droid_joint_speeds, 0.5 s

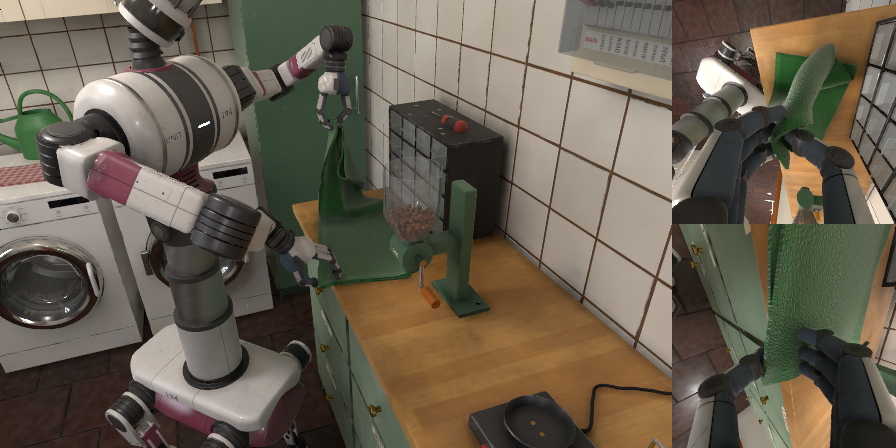R joints 76 -1 54 111 -162 -64 101, 360 134 889, 47 42 -78, 58 52 63, 32, tips 0 -25 145, 23 25 147, 0 25 147, -23 25 147. L joints 124 114 84 132 -71 -115 -120, 225 457 1182, -1 -18 -98, 83 55 -11, 5, tips 0 7 143, 23 -6 144, 0 -15 147, -23 -8 145. Torso joints 339. Camera 920 -774 1640, -43 76 -49, 88 47 -6

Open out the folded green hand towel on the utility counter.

[0.09, -0.03, 0.06, -0.01, 0.21, 0.04, -0.08, 0.89, 0.000, 0.015, 0.000, 0.000, -0.013, 0.000, 0.000, -0.017, 0.000, 0.000, -0.015, 0.000, 0.00, 0.00, 0.00, 0.00, 0.00, 0.00, 0.00, 1.00, 0.000, 0.000, 0.000, 0.000, 0.000, 0.000, 0.000, 0.000, 0.000, 0.000, 0.000, 0.000, 0.000]
